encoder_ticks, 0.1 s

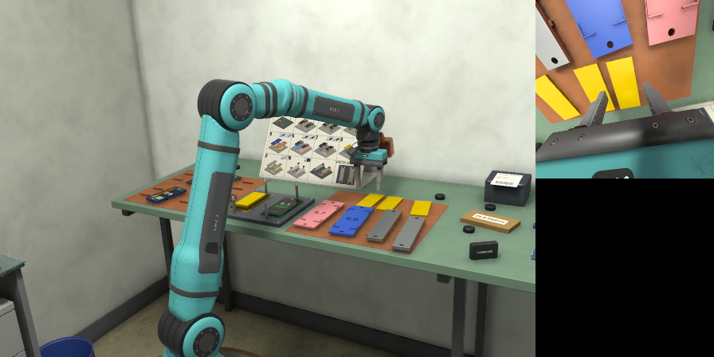R joints 37 13 96 0 71 -17, 632 -429 62, 0 0 -100, 34 94 0, 62. Base. Camera -1101 -532 683, 92 23 -32, 22 -97 -7
2468,2197,3142,2050,2852,1853,62,0,0,2048

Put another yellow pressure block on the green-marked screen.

2468,2197,3145,2049,2847,1854,62,0,0,2048
